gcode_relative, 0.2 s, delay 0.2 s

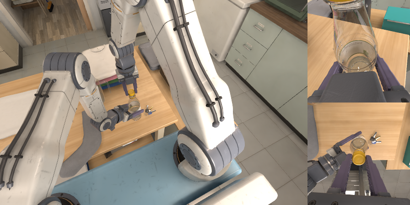R 662 -119 1092, 0 -1 -100, -10 -100 1, 30. L 667 -134 935, 35 -74 -57, -90 -44 1, 59. Camera 224 -30 1661, 50 -23 -83, -42 -91 0

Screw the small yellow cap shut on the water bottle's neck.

T1 G91 G1 X-0.5 Y-0.3 Z-2.7 A0.0 B0.0 C0.0 S0.0
T2 G91 G1 X0.0 Y0.0 Z0.0 A0.0 B0.0 C0.0 S55.7
